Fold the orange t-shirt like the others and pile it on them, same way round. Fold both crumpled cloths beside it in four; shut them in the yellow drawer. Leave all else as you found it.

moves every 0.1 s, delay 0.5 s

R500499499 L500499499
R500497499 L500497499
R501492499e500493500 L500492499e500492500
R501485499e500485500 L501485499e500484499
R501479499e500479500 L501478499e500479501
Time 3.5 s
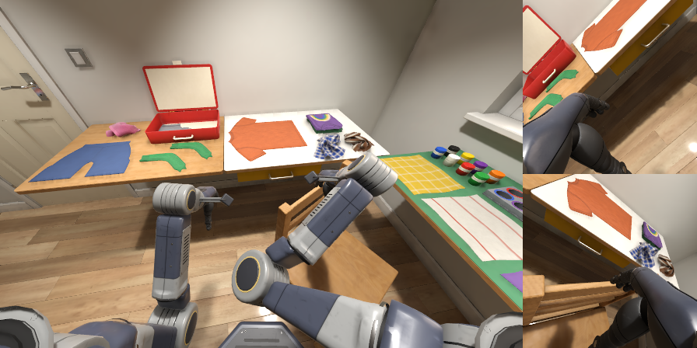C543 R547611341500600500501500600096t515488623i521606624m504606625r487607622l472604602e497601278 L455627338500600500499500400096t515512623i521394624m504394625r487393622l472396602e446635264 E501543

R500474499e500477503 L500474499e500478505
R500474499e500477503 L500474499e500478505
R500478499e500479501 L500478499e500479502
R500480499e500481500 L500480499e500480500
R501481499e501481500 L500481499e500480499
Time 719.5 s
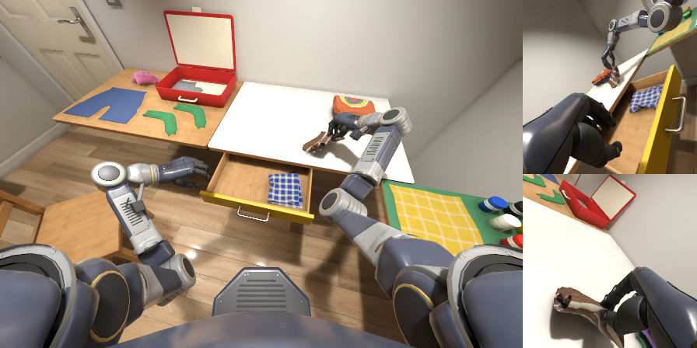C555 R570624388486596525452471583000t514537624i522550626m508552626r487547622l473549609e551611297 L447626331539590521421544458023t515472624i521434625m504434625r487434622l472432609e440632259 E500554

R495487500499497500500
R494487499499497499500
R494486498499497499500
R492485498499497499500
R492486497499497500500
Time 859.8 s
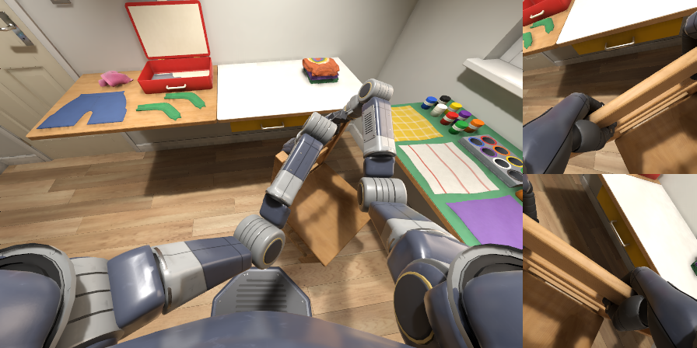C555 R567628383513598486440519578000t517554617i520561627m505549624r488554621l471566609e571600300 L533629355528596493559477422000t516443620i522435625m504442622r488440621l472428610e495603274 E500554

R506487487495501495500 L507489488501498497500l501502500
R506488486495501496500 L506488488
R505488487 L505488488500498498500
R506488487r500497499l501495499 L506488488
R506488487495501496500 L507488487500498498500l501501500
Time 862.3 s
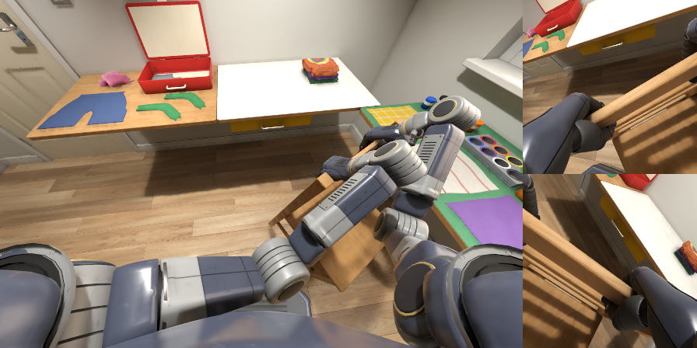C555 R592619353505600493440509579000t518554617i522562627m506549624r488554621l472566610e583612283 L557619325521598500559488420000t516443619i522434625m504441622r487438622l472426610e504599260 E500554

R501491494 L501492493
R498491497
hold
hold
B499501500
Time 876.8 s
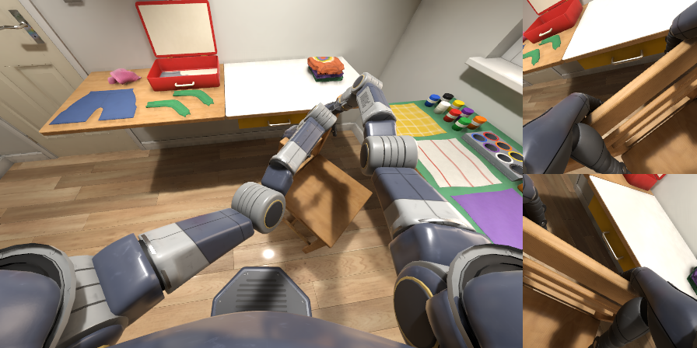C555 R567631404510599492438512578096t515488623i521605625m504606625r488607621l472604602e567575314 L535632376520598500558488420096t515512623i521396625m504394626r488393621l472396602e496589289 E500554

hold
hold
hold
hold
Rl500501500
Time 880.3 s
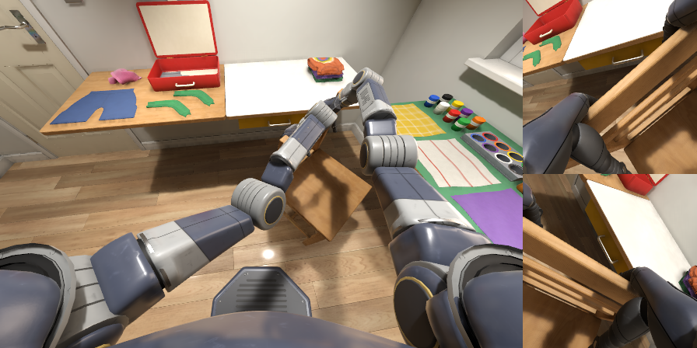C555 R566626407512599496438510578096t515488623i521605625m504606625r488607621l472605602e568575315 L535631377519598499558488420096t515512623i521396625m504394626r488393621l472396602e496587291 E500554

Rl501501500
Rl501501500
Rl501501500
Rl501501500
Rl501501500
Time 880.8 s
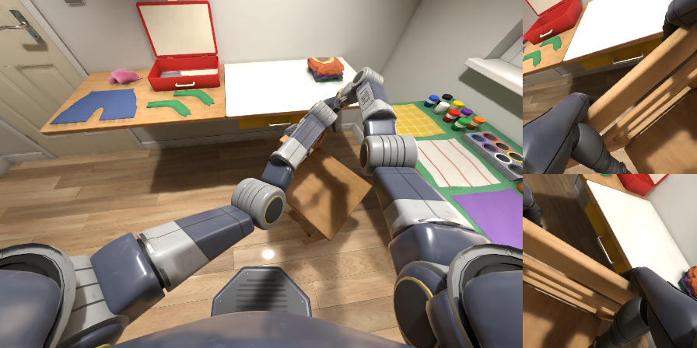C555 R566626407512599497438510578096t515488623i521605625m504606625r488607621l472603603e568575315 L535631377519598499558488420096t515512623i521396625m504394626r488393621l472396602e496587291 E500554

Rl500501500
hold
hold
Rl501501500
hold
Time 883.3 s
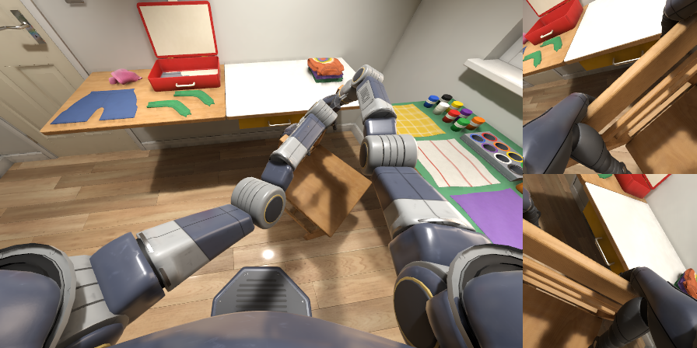C555 R566623409513599499438509578096t515488623i521605625m504606625r488607621l472604602e568575315 L535630378519598499558488420096t515512623i521396625m504394626r488393621l472396602e496586292 E500554

hold
Rl501500501
Rl500500501
Rl500501500
Rl501501500
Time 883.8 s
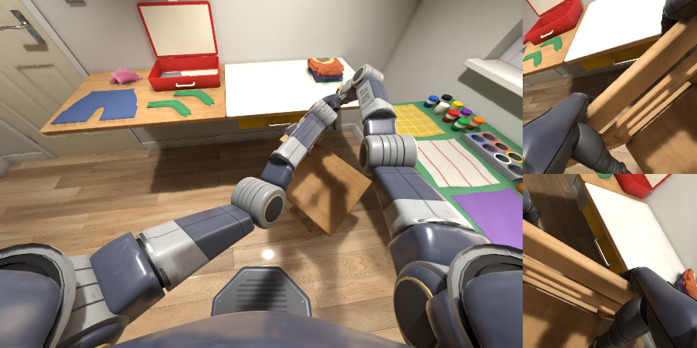C555 R566623409513599500438508578096t515488623i521605625m504606625r488607621l472604602e568575315 L535630378519598499558488420096t515512623i521396625m504394626r488393621l472396602e497586292 E500554

Rl501501500
hold
Rl500501500
R513546478
Rl501501500
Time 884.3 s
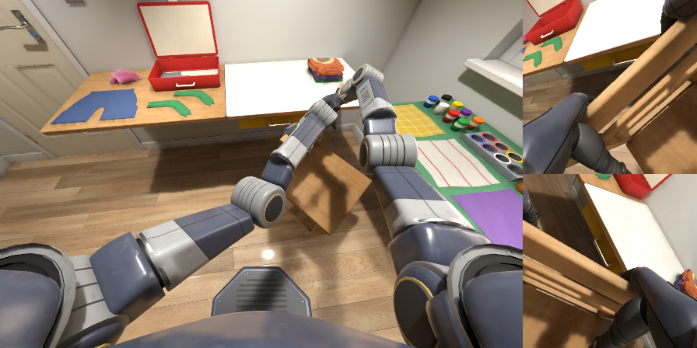C555 R566623409513599500438508578096t515488623i521605625m504606625r488607621l471604603e568575316 L535630378519598499558488420096t515512623i521396625m504394626r488393621l472396602e497586292 E500554

hold
hold
hold
Rl501501500
hold
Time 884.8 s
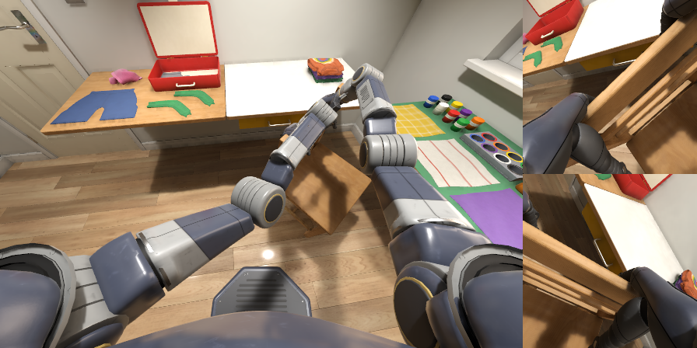C554 R566622409513599501438508578096t515488623i521605625m504606625r488607621l470604603e568575316 L535630378520598500558488420096t515512623i521396625m504394626r488393621l472396602e497586293 E500554

hold
hold
hold
R513536479489504507500t500502501i500498501m500498500r500498500l502500500 L501511497502499498500t500499500i500501500m500501499r500502500l499501501
R512525480t500505501i500495501m500495500r500495500l501500500 L501508498503499499500t500496501i500505500m500505499r500505500l499503502
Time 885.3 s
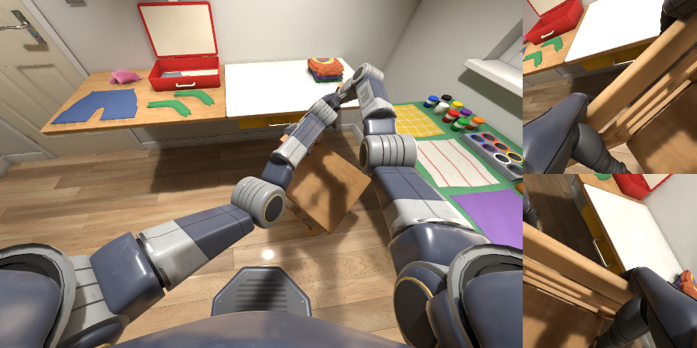C554 R566622410513599501438508578096t515488623i521605625m504606625r488607621l470604602e568575316 L535630378520598500558488420096t515512623i521396625m504394626r488393621l473396602e497586293 E500554

R511518483491504508500m500495500r500495500 L501506498t500494501i500504500r500505500
R508513486494504508500t500507501i500495500m500495500r500495500l501500500 L500505497503500499500t500492501m500506500r500505500l500504502
R507513487i500496500m500495500r500495500 L499505497t500493500m500506500r500505500l500504502
R506514488i500496500m500495500r500495500 L499504497t500495500i500496498m500506500r500505500
R505514489i500496500m500495500r500495500 Lt500495500i500491498m500506501r500505500
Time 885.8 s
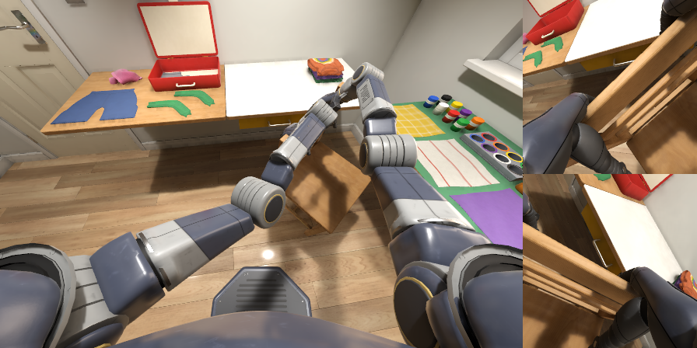C554 R566621409513599500438508578096t515488623i521604625m504606625r488607621l471603603e568575316 L535630378520598500559488420096t515512623i521397625m504394626r488394621l473396602e497586292 E500554

Ri500496500m500495500r500495500 L498504497t500494500m500506500r500505500l500502501
R505515491i500496500m500495500r500495500 Lt500494500m500505500r500505500
R505515491t499501499i500496500m500495500r500495500 L498504497t500494500m500505500r500505500l500503501
R505515491t499503500i500496500m500495500r500495500 Lt500495500m500505500r500505500l499504502
R505515491t500504500i500496500m500495500r500495500 L498503496t500495500m500505500r500505500l499503501
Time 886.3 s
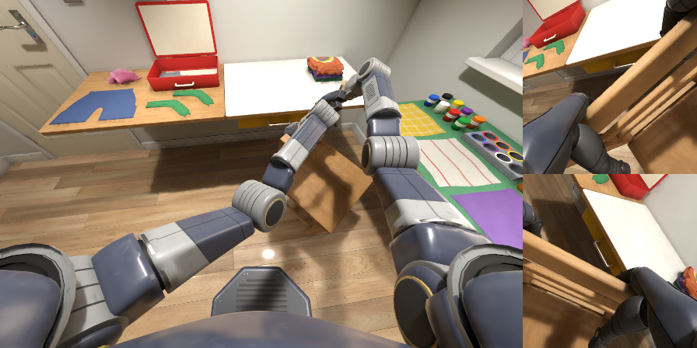C555 R566619406509600497438508578086t515495624i521596626m504598625r488598621l471602604e568576314 L535629378519598503559491420082t515502624i521405627m504403625r488402621l473401605e496588290 E500554

R505515491t500504500i500496500m500495500r500495500 Lt500495500m500505500r500505500l499505502
R505515491t500504500i500496500m500495500r500495500 Lt500495500m500505500r500505500
Rt500504500i500496500m500495500r500495500 L497503497t500496500m500505500r500505500l499505501
R505515491t500504500i500496500m500495500r500495500 Lt500496500m500505500r500505500l499503500
Ri500496500m500495500r500495500 L497503497t500497500m500505500r500505500l499502500
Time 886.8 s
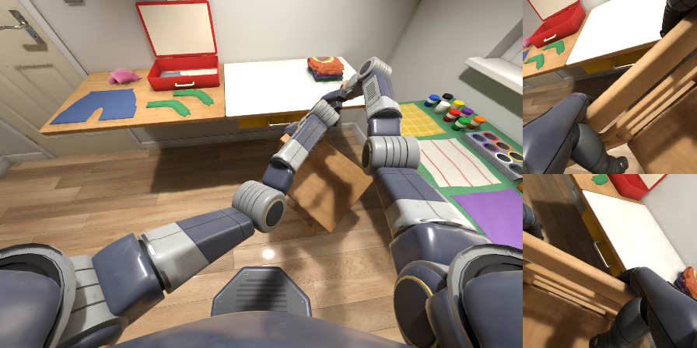C555 R566618406508600496438508578077t515498625i521590626m504590625r488590621l471602604e568575314 L535629378519598503559491419074t515494624i521398625m504411625r488410621l473405607e496588290 E500554

R505515490t500504500i500495500m500495500r500495500 Lt500497500m500505500r500505500l499499499
Rt500504500i500495500m500495500r500495500 L497503497t500497500m500505500r500505500l498497498
Ri500495500m500495500r500495500 Lt500497500m500505500r500505500l498497498
R505516491t500504500i500495500m500495500r500495500 L498503497t500497500m500505500r500505500l498492498
R505516491t500504500i500494500m500495500r499500500 Lt500497500m500505500r500505500
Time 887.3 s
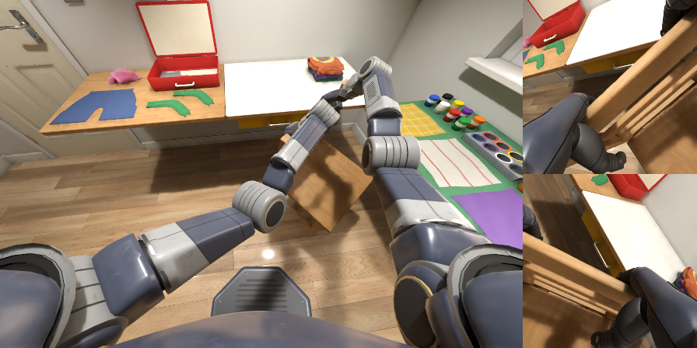C555 R566618406508600497438508578064t515504625i521584626m504582625r488583621l471602604e568575314 L535628378519598503559491419064t515487624i521398625m504419625r488417621l474415610e496588289 E500554

R505516491t500504500i500499500m500495500r500501500 L497503497t500497500m500505500r500505500
Rt500504500i500501500m500495500 L497503497t500497500m500505500r500505500
Rt500504500m500495500 Lt500497500m500505500r500505500
R506516490t500504500m499500500 Lm500505500r500505500
Rt500504500m500501500 L497503497t500498500m500505500r499505500
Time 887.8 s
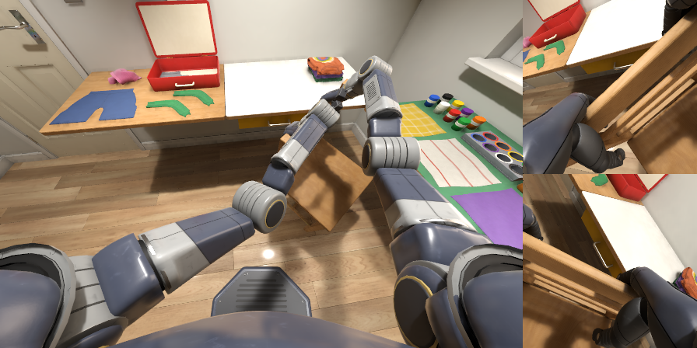C555 R566617406508600497438508578052t515509625i521577626m504575625r488576621l471602604e569576314 L535628378519598503559491419055t515483624i521398625m504427625r488425621l474416611e496588289 E500554

Rt500504500 Lt500498500m500505500r499505500e496508500
Rt500504500 Lt500497500m500505500r500505500
Rt500504500 Lm500505500r500505500
Rt500504500 Lt500497500m500505500r500505500
Rt500504500 Lt500497500m500505500r500505500
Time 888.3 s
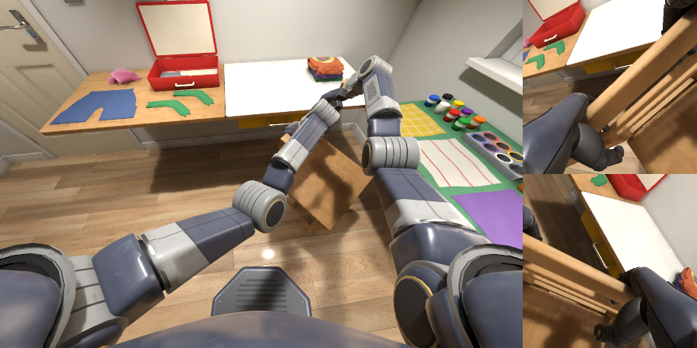C555 R566617406508600497438507578044t515515625i521578626m504570626r488577622l471602604e568576314 L535628378519598503559491419048t515479624i521398625m504434625r488433621l473410609e496588290 E500554

Rt500504500 Lm500505500r500505500
Rt500504500 Lt500497500m500505500r500505500
Rt500504500 Lt500497500m500505500r500501500
Rt500504500 Lm500500499
Rt500504500 L498504497t499497500m500499499r500499499
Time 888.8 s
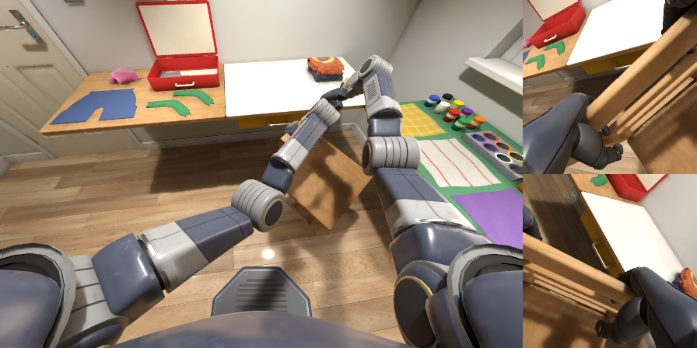C555 R566617406509600498438507578039t515521625i521578626m504571626r488577622l471602604e569576314 L535628378519598503558491419041t515476624i521398625m504442625r487440622l473410609e496588290 E500554

Rt500504500 Lt499497500
Rt499504500 Lt500497500
Rt499504500 Lt500497500
Lt500497500
Rt500504500 Lt500497500
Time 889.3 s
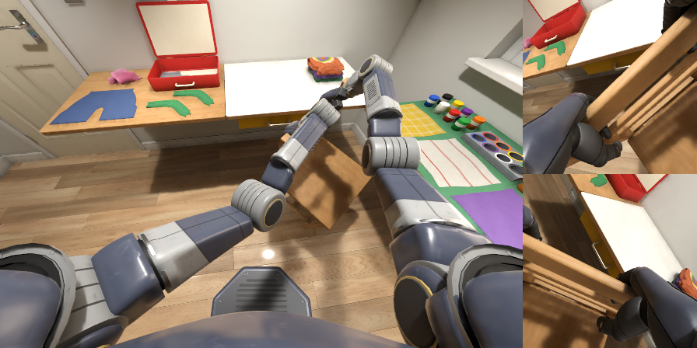C555 R566616406509600498438507578033t515526625i521578626m504571626r488577622l471602604e569576314 L535628378519598503559491419034t516472624i521398625m504446626r488443622l473410609e496588290 E500554

Rt500504500 Lt500497500
Rt500504500 Lt500497500
Rt500504500 Lt500497500
Rt500504500 Lt500497500
Rt500504500 Lt500497500
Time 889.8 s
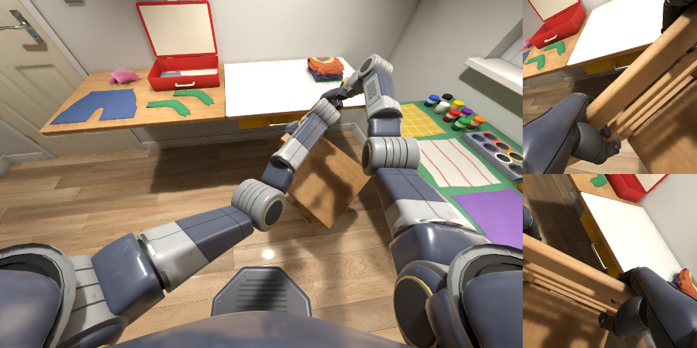C555 R566616407509600499438507578027t515532625i521578626m504571626r488577622l471602604e569576314 L535627378519598503559491419031t515467624i521398625m504445625r487442621l473409609e496588291 E500554

Rt500504500 Lt500497500
Rt500504500 Lt500497500
Rt501510497i500494499m500497499r500499500l501499500 Lt500497500
Rt502520491i500488498m500493498r500497500 Lt500497500
Rt504530483i500481496m500490497r500496499l501498501 Lt500500499i500499500r500488501
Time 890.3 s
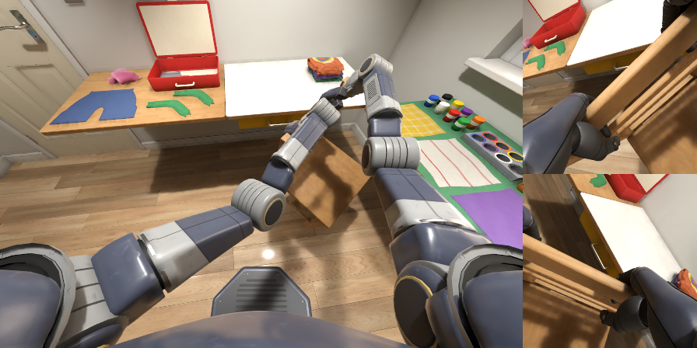C555 R566616407509600499438506578022t515538625i521578626m504571626r488577622l471602604e569576314 L535627378519598503559491419027t515463624i521398625m504445625r487442621l473409609e496587291 E500554

Rt504526483i500481495m500490496r500495499l500497502 Lt501492496i500504501m500503498r500484500
Rt503519488i499481495m500490497r500495499l500497501 Lt502480490i500512503m500507497l500501500
Lt504470483i499519503m501510495l500502501
Rm500492498l501501500 Li499517503
Rr500496500l502492503 Lt502488492r500503500l499503501
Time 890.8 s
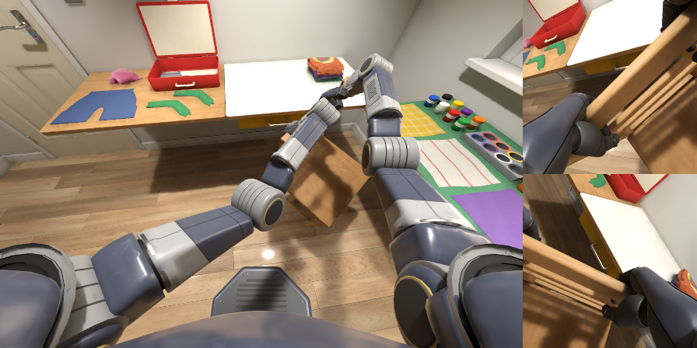C555 R566615407509600500438506578008t516549622i521575625m504569625r488577622l472599605e569576314 L535627378519598503559491419022t515459624i521398625m504445625r487442621l473409609e496587291 E500554

Lt501492495r500504499l499502501
Li500502500r500503500
Rr500495499l501499500 L498505497r500497500
R508524487 Ll500499500
L498504497
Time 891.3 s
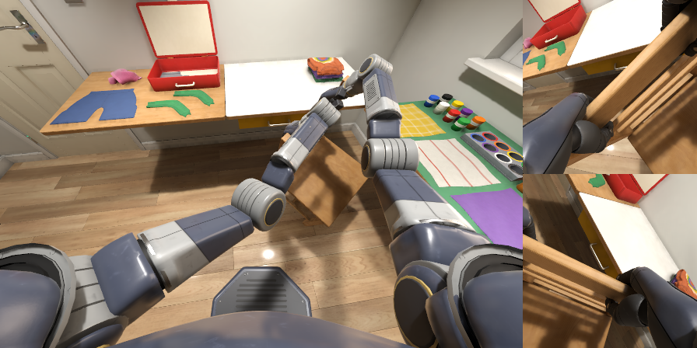C555 R566615407509600501439505579000t516557618i521573624m504567624r488574621l471595607e569577314 L535627378518598503559491419000t518439614i520415629m505448623r487426621l473411609e496587291 E500554

Rl501499500 L498504497r500502500
L498504497t500492495m500508496r500504499l499500500
R508525486 L498503497
R508525486 L498503497r500499500l499501500
L498503497
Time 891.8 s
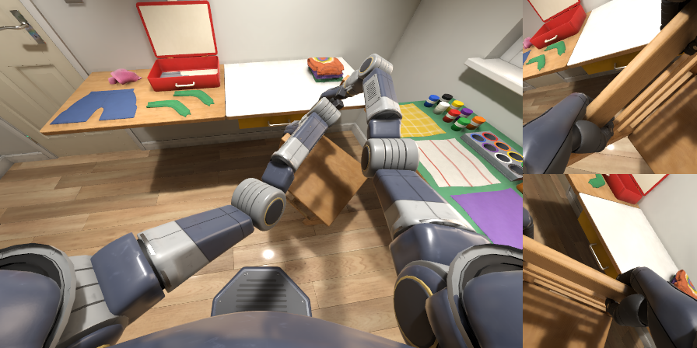C555 R566615407509600501438505579000t516557618i521572624m504567624r487573621l471587610e569577314 L535627378519598503559491419000t518439615i520419629m505448623r488427621l473412610e496587291 E500554

hold
L498502497r500501500l499502500
R508526486
L498502497
L498501498r500499500l500501500
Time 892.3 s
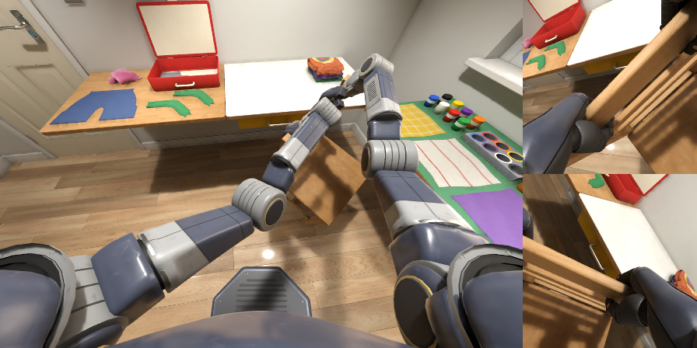C555 R566614407509600501439505579000t516557618i521572624m504567624r487573621l471587609e569578314 L536627377519598503559491419000t518438615i520419629m505448623r488430620l473412609e496587291 E500554

R508526487 Ll500502500
hold
L497502498
Lr500501500l499502500
hold
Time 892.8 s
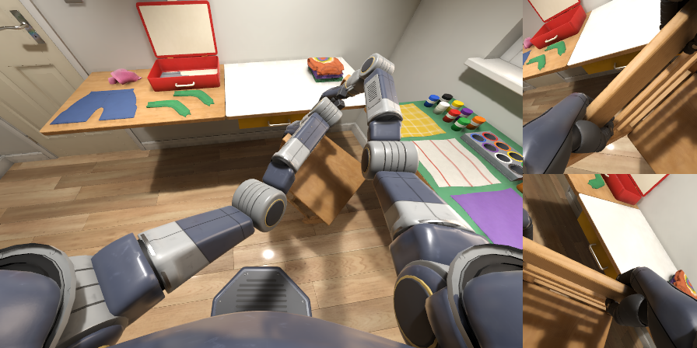C555 R566614407509600502438504579000t516557618i521572624m504567624r487573621l471587609e569578313 L536626377519598503559491419000t519438615i520419629m505448623r488429621l473414609e496587290 E500554

R509527486 L498500497
R510527484 L499498495r500499500l499502500
R511527483 L500496495
R511527483 L500495495m500509496
R511527484 L499493495r500501500l499502500
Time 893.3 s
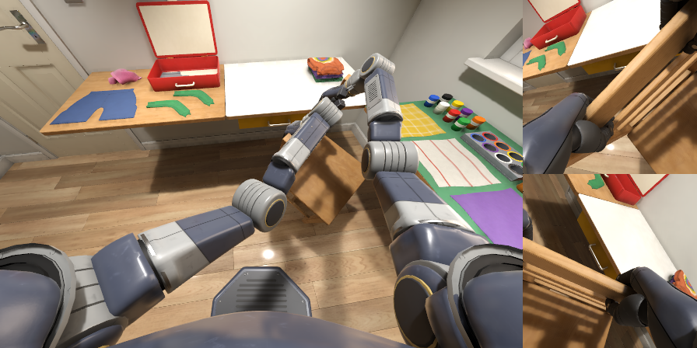C555 R566614407509600502439504579000t516558618i521572624m504567624r487573621l471587609e569579313 L536626377518598503558491419000t519438615i520419629m505448623r488428621l473416609e496587290 E500554

R510527484 L498492496r500502500
R510528484 L498491496t501490494i500501500m500508497
R511528484 L498489496r500500501l500502500
R511528484 L498488496t500490493m500509496r500498500
R510528484 L498487496t500489493i500501500m500511495r499500500l500502500
